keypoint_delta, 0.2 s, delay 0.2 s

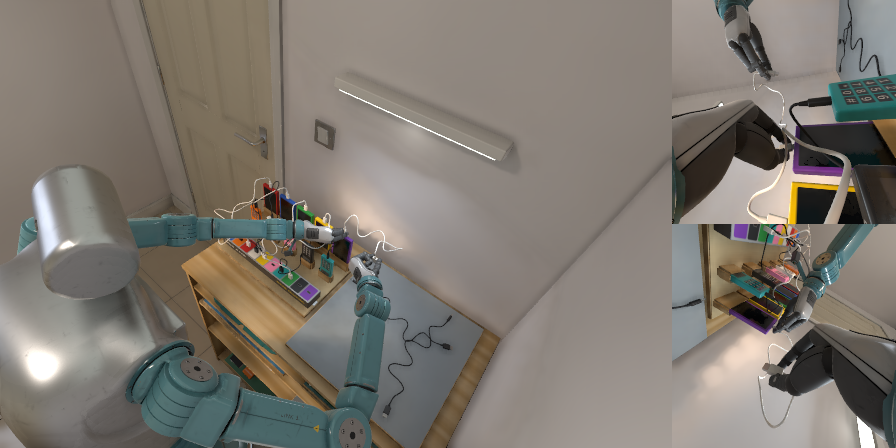R 188 803 655, 60 27 75, -78 1 63, 3, tips 16 34 125, 16 58 125, 7 45 63. L 98 859 803, 74 39 55, -67 46 58, 0, tips 5 -43 121, 15 -61 127, 7 -45 63. Base. Camera 1843, 6 71 70, 100 -9 0

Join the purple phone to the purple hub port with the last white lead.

R501500501496501503503501497t502527489i505476489m500500500 L502507500487506509489511508t513481492i506531487
